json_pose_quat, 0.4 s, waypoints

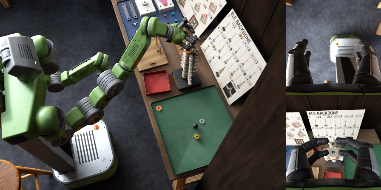R 788 2 1182, 80 0 -60, 0 -100 0, 14, tips 18 -18 129, 18 12 128, -18 21 130, -18 -21 130. L 342 184 715, 0 0 -100, 0 -100 0, 126, tips 18 74 147, 18 -74 147, -18 -74 147, -18 74 147. Base. Camera 401 -746 2196, 7 47 -88, 96 -28 -7
{"right": {"position": [0.788, 0.002, 1.182], "rotation": [0.001, 0.895, 0.001, 0.446], "gripper": 0.014, "thumb": [0.018, -0.018, 0.129], "index": [0.018, 0.012, 0.128], "middle": [-0.018, 0.021, 0.130], "ring": [-0.018, -0.021, 0.130]}, "left": {"position": [0.342, 0.184, 0.715], "rotation": [0.001, 1.000, 0.000, 0.000], "gripper": 0.126, "thumb": [0.018, 0.074, 0.147], "index": [0.018, -0.074, 0.147], "middle": [-0.018, -0.074, 0.147], "ring": [-0.018, 0.074, 0.147]}, "base": [0.000, 0.000, 0.000]}

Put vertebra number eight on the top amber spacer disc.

{"right": {"position": [0.788, 0.002, 1.142], "index": [0.018, 0.013, 0.128], "middle": [-0.018, 0.015, 0.128], "ring": [-0.018, -0.015, 0.127]}}
